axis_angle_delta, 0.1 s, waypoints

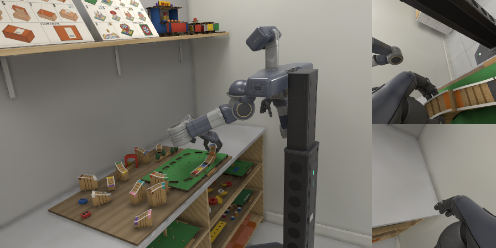R 299 -522 172, 0 0 -100, 83 -56 0, 96, tips 15 -12 123, 21 106 124, 4 106 125, -13 107 122, -28 104 102. L 373 32 87, 21 -39 -90, 87 49 -1, 31, tips 15 -24 124, 23 -70 125, 6 -70 125, -10 -43 56, -22 -42 51. Base. Camera -551 1346 725, 62 -73 -28, -78 -63 -8

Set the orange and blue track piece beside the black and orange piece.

right position: 0.1 0.0 0.0; rotation: 0.17 -0.05 0.98 0.5
left position: 0.0 0.0 -0.6; rotation: 0.82 0.53 0.20 0.1; gripper: 1.7; thumb: 0.2 -1.3 -0.3; index: 0.0 0.6 -0.2; middle: 0.0 0.6 -0.3; ring: 0.0 0.0 0.0; little: 0.1 0.1 0.1
base: 0.0 0.0 0.0
